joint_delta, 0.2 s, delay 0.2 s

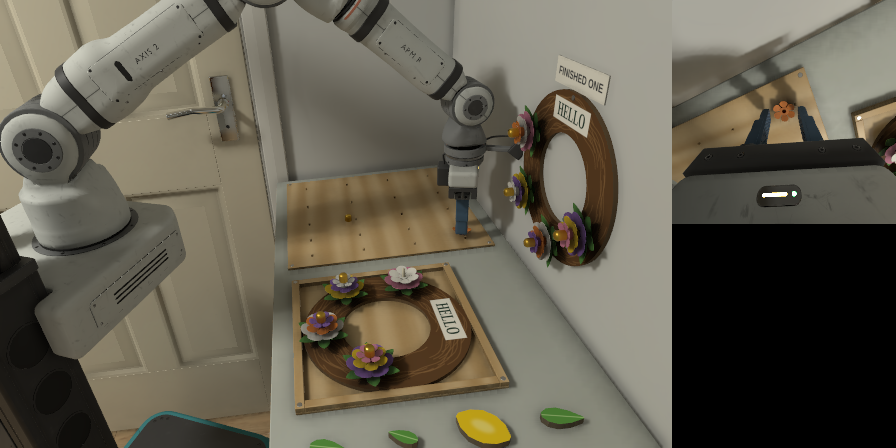R joints 63 55 78 -1 47 22, 353 -578 26, 0 -1 -100, -100 -10 0, 39. Torso joints 526. Base. Camera -473 -663 499, 81 33 -50, 33 -94 -8

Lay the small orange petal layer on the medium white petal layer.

R500509498500493500495 B500500500
